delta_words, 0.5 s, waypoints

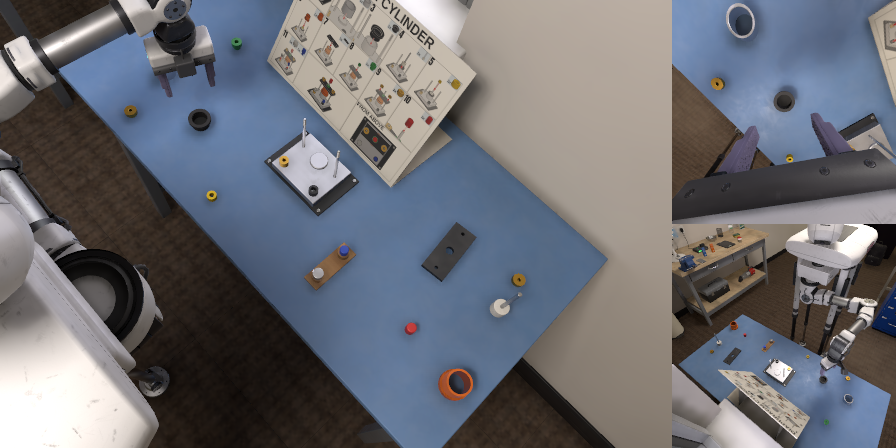R -215 880 654, 0 100 0, 94 0 35, 73. Base. Camera 1021, 7 92 39, 100 -8 0

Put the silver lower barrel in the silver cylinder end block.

R left 93 down 69 away 130 ccw 23 close 7 B500500500
